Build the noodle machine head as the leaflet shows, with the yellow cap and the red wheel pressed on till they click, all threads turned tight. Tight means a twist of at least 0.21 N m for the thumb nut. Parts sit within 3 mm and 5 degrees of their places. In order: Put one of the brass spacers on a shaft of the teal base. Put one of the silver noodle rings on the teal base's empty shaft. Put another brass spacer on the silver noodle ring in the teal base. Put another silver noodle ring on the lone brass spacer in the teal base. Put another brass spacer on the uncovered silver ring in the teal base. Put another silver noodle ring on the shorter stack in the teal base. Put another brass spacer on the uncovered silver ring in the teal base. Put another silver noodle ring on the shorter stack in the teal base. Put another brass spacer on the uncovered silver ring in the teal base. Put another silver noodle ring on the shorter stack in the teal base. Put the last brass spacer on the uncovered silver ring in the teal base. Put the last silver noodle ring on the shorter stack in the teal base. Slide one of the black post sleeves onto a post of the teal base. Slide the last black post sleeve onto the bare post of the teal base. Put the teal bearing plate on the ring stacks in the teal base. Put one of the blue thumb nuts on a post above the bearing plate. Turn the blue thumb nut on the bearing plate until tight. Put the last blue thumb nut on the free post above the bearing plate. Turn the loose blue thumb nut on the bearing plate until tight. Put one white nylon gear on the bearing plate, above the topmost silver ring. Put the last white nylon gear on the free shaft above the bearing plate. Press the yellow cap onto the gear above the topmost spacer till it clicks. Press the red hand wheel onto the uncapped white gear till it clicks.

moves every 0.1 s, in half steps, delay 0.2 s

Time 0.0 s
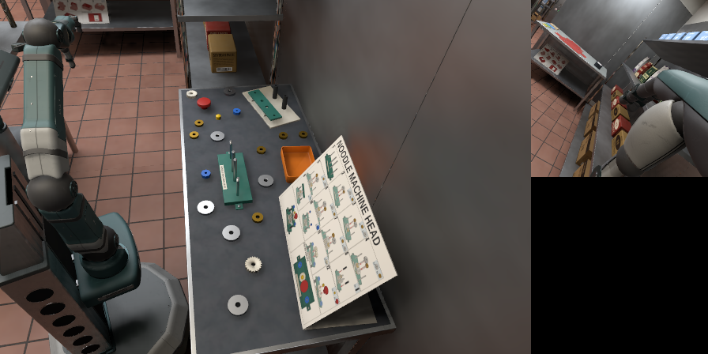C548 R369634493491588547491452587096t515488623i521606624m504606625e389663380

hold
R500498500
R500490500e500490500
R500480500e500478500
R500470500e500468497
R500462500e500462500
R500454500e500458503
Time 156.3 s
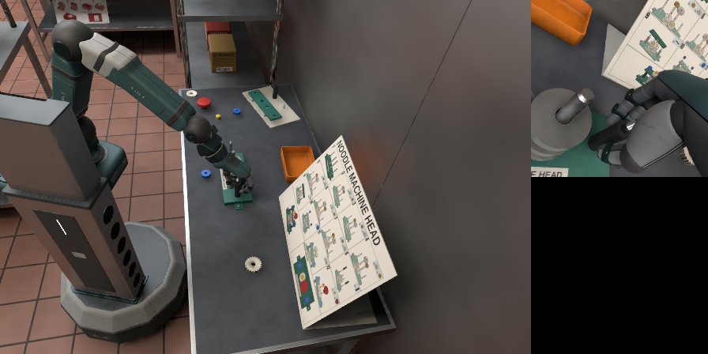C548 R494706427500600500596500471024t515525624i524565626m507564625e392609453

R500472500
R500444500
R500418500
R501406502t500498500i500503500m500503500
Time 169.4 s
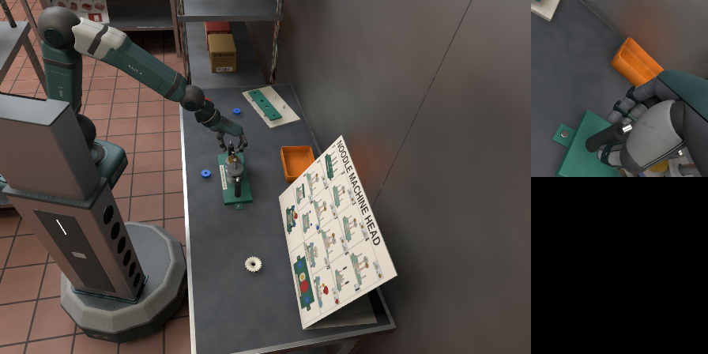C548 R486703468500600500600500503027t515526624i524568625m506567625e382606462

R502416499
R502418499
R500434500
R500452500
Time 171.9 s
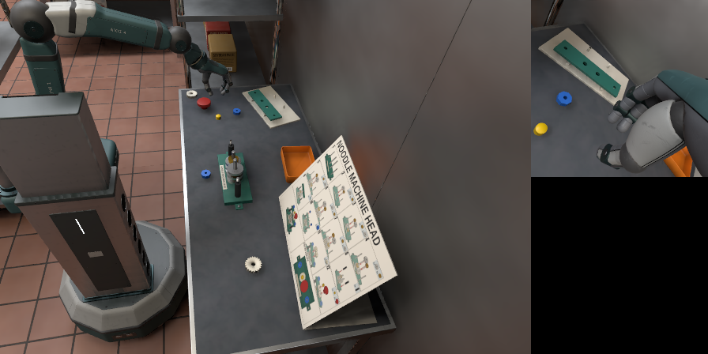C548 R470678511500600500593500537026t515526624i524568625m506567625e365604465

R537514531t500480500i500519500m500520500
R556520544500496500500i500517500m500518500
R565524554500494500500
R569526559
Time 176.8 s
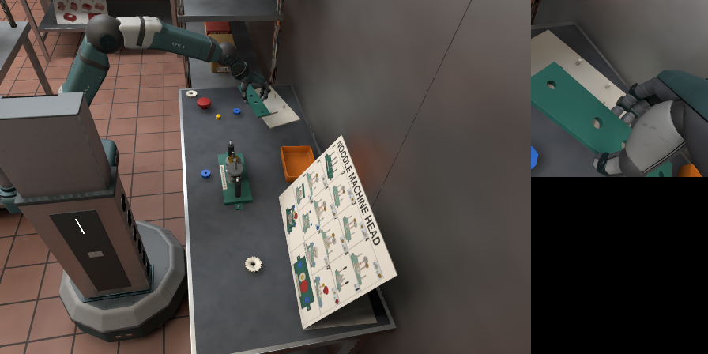C548 R502695527501600500592499539047t515516624i524577625m506578625e399616479

R450470408498514501500
R450470408498516501500
R453472411498514501500
R460476426498512501500
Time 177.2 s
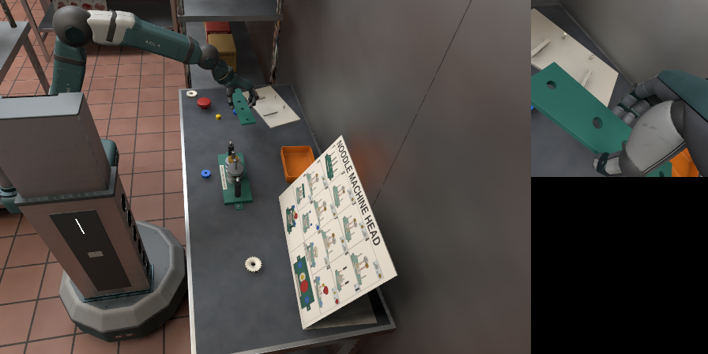C548 R491689508501600500595499530047t515516624i524577625m506578625e384608470

R470482444498510501500
R484490466498506501500
hold
hold
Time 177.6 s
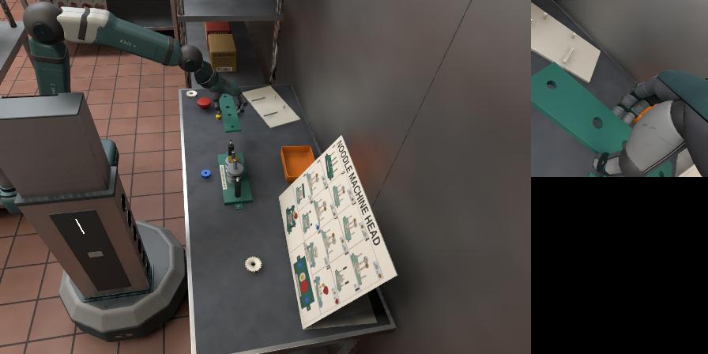C548 R482684492500600500598499521047t515516624i524577625m506578625e371605465

hold
hold
B492500500
B478500500
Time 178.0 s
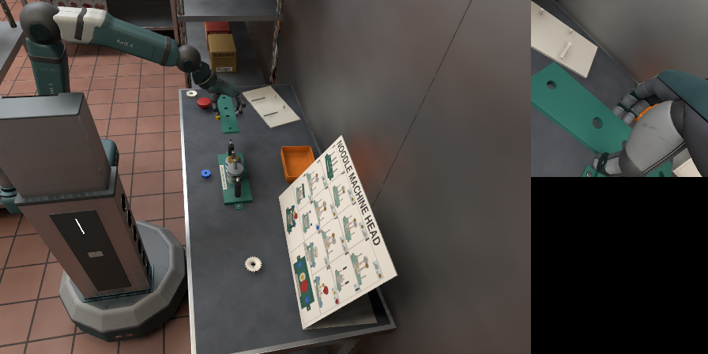C548 R481684491500600500598500520047t515516624i524577625m506578625e371605465

B464500501
B453500501
B446500500
B444500500
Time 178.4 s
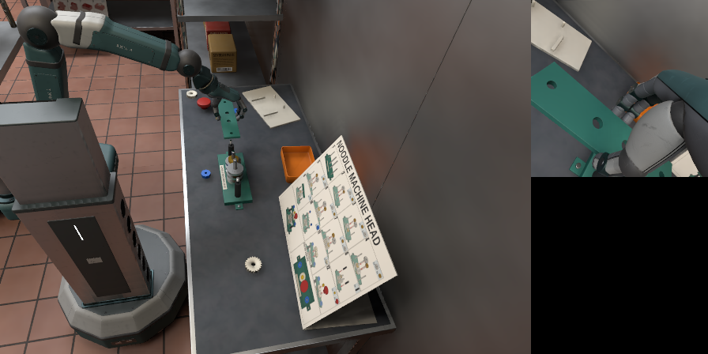C548 R483684482500600500598500520047t515516624i524577625m506578625e372605456

B446500501
B453500501
B463500500
B477500500
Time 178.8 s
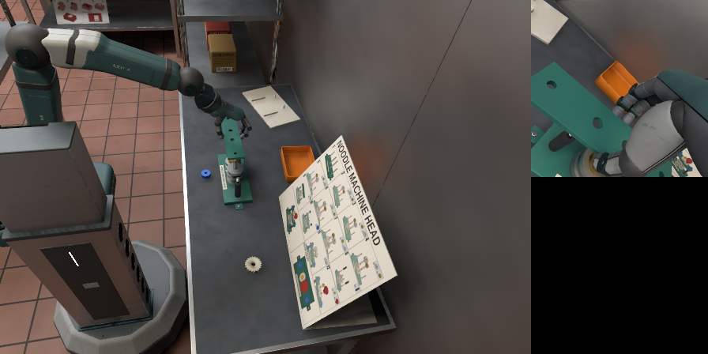C548 R487684459500600500598500520047t515516624i524577625m506578625e377605433

hold
hold
hold
hold
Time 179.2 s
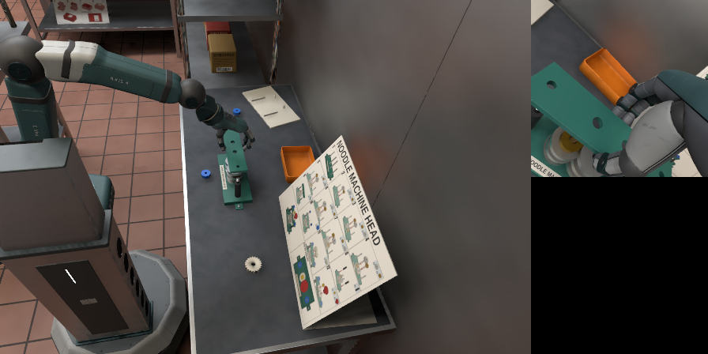C548 R489684448500600500598500520047t515516624i524577625m506578625e379605422

hold
hold
R502512496
R502524490500502500500
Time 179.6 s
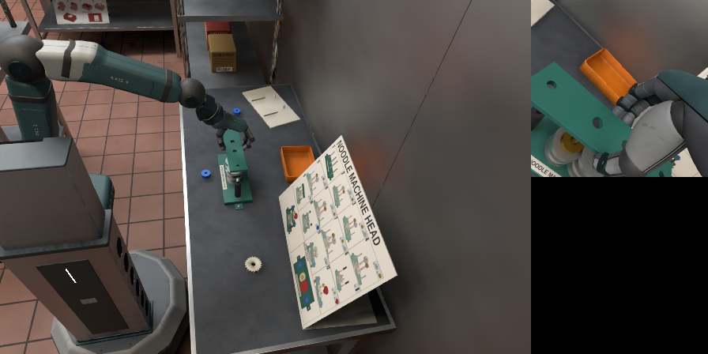C548 R489684449500600500598500520047t515516624i524577625m506578625e379605422

R500518494
hold
hold
hold
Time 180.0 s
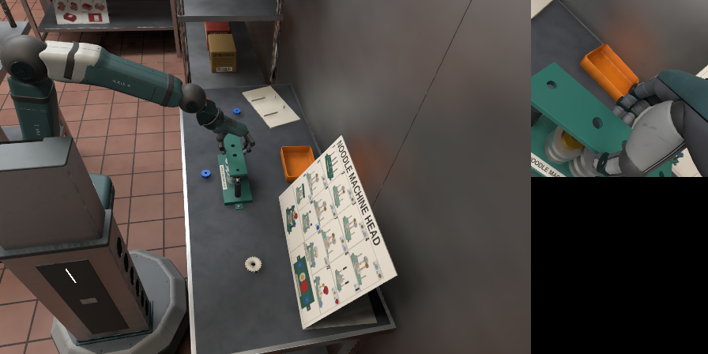C548 R490687448500600500598500519047t515516624i524577625m506578625e380605423

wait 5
R500502500
R503504500500502500500
R503508500
R500508500
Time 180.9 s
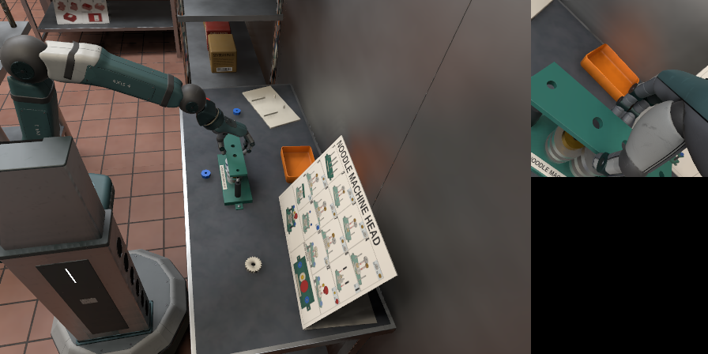C548 R490688448500600500598500519047t515516624i524577625m506578625e380605423

R498508501500500500500
R500508500
R500508500
R500508500
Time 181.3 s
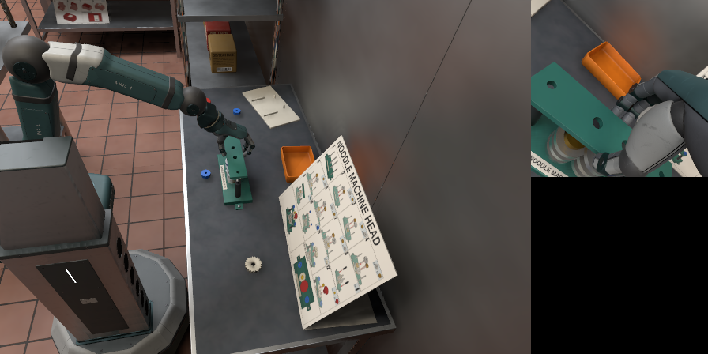C548 R490690448500600500598500519047t515516624i524577625m506578625e381605423

R500508500
R500508500
R500508500
R500508500
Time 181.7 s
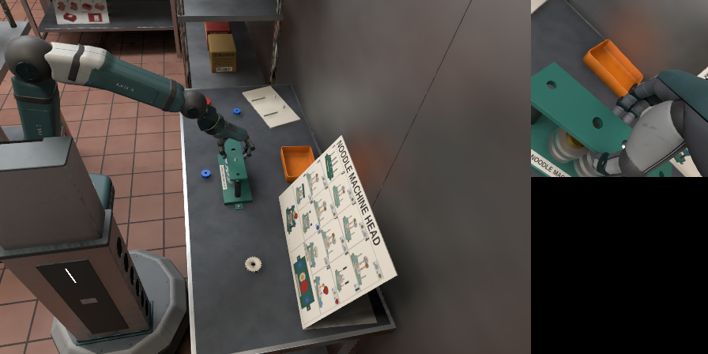C548 R490692448500600500598500519047t515516624i524577625m506578625e382605423

R500508500
R500510500
R498510501
R498508501
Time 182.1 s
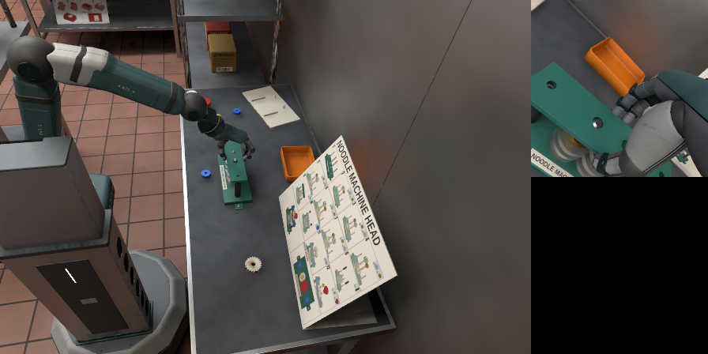C548 R490694448500600500598500519047t515516624i524577625m506578625e383606423

R500508500
R500508500
R500508500
R500508500
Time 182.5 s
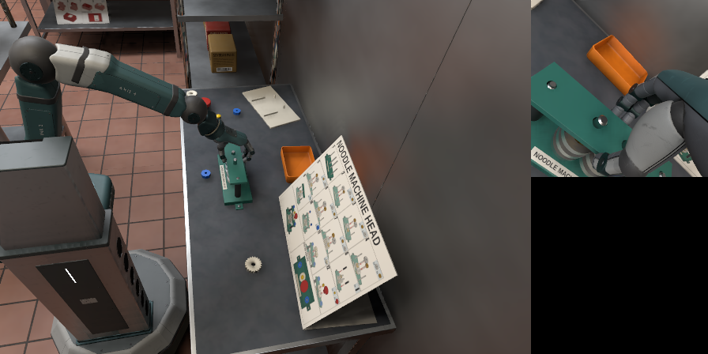C548 R490696448500600500598500519047t515516624i524577625m506578625e384606423

R500508500
R500508500
R499506498
hold
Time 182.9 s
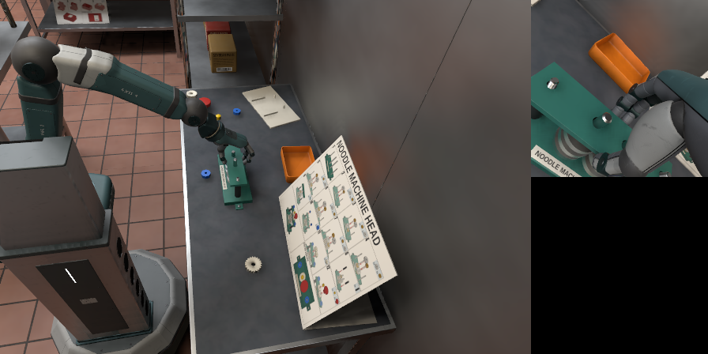C548 R490698448500600500598500519047t515516624i524577625m506577625e385606423

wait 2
R500502500t500511499i500494500m500495499
Rt500499500i500499500m500499500
Rt500498500i500502500m500502500
Rt500496500i500504500m500504500
Ri500504500m500504500
Rt500497500
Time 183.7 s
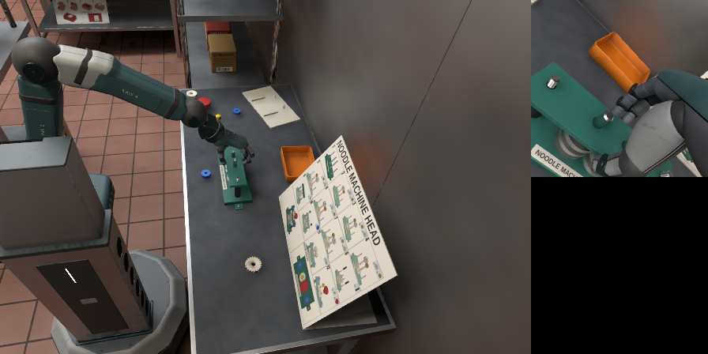C548 R490699448500600500598500519050t515514624i524578625m506578625e385606424

hold
Ri500501500
R500486500m500501500
R500464500
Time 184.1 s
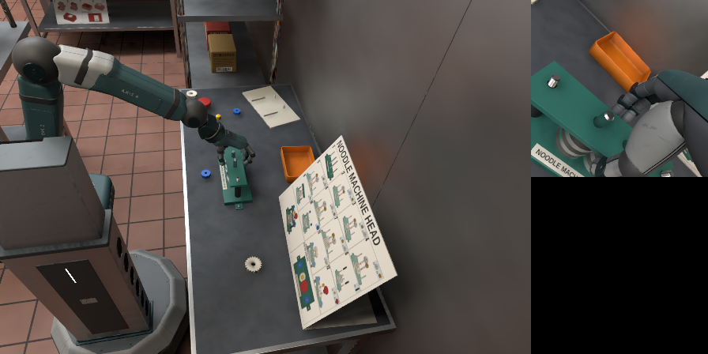C548 R490699448500600500598500519057t515510624i524582625m506582625e385606424

R498442501
R497426503
R488432508500498500500
R472450516500494500500
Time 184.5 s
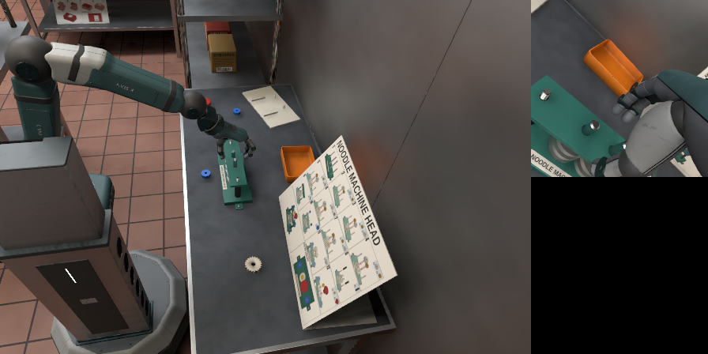C548 R490690448500600500598500519058t515510624i524583625m506583625e382605423

R454468529500490500500
R436482539500488500500
R423490548500484500500
R420490551500482500500
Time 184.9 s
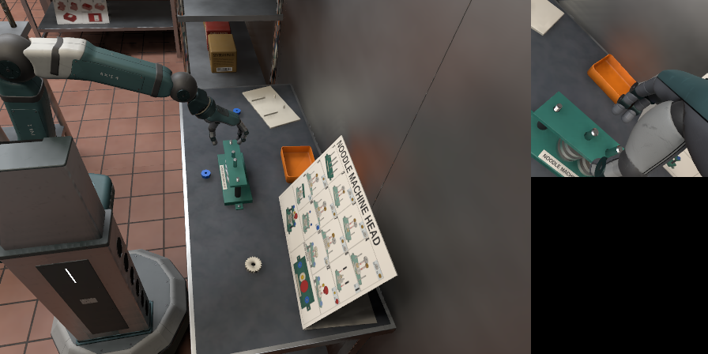C548 R482680452500600500597500524058t515510624i524583625m506583625e374604422

R427492547500484503500
R440494538500486503500
R463498527501492502500
R483500514501496502500
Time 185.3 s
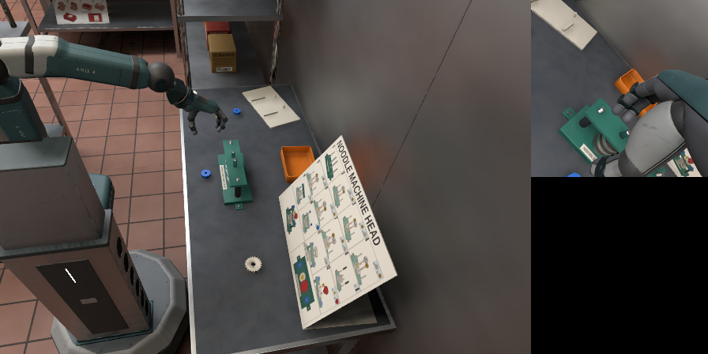C548 R466678461500600500593500536058t515510624i524583625m506583625e361604418

hold
hold
hold
hold
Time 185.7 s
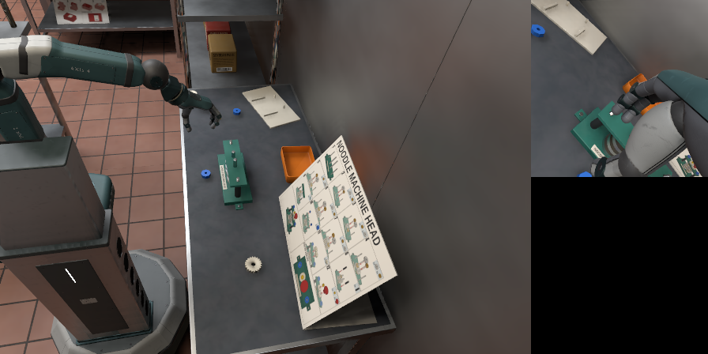C548 R463678464500600500592500539058t515510624i524583625m506583625e358605416

B500500499
B500500491
B500500475
B500500458
R502500499 B500500446
B500500438
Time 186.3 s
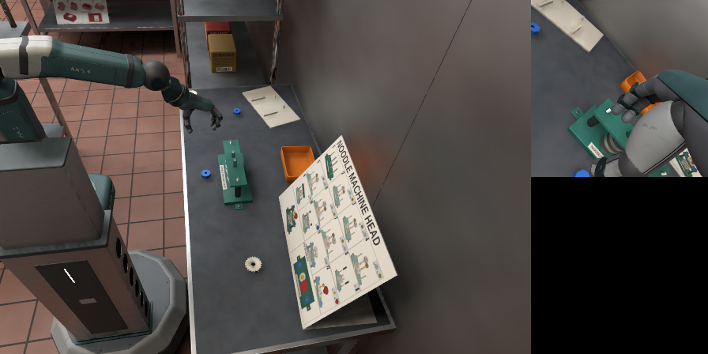C548 R464678461500600500594500535058t515510624i524583625m506583625e358605417

B500500435
R500500500500500500500 B500500437
B500500446
B500500459
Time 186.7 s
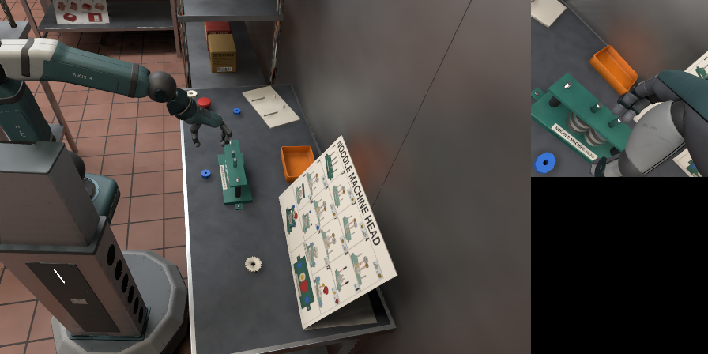C548 R473678443500600500598500518058t515510624i524583625m506583625e361605419

B500500475
hold
R498498501
hold
